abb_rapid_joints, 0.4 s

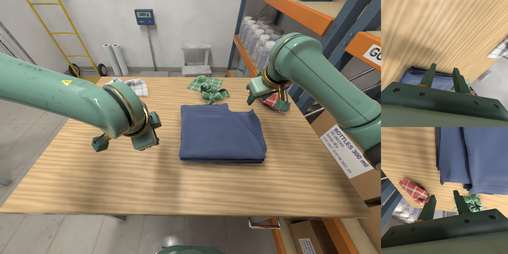R joints 76 39 -50 106 98 -131 80, 597 -237 927, 42 -8 -90, -22 96 -19, 43. L joints 124 35 -112 135 92 -89 62, 461 117 909, 47 -3 -88, 83 36 43, 41. Torso joints 222. Base. Head 0 50. Camera 195 0 1251, 64 0 -77, 0 -100 0
T_ROB_R: MoveAbsJ [75.7,39.3,-49.8,106.3,97.6,-130.6,79.5], vmax, fine, tool0;
T_ROB_R: g_MoveTo 43.2;
T_ROB_L: MoveAbsJ [123.9,34.6,-112.4,134.6,91.9,-88.7,61.6], vmax, fine, tool0;
T_ROB_L: g_MoveTo 40.5;
Set_torso [222.2];
Set_base [0.0,0.0,0.0];
Set_head [0.1,49.9];

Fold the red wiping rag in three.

T_ROB_R: MoveAbsJ [74.6,40.4,-45.4,97.2,90.1,-123.9,80.2], vmax, fine, tool0;
T_ROB_L: MoveAbsJ [124.2,34.6,-112.3,134.6,92.1,-88.7,61.6], vmax, fine, tool0;
Set_torso [220.9];
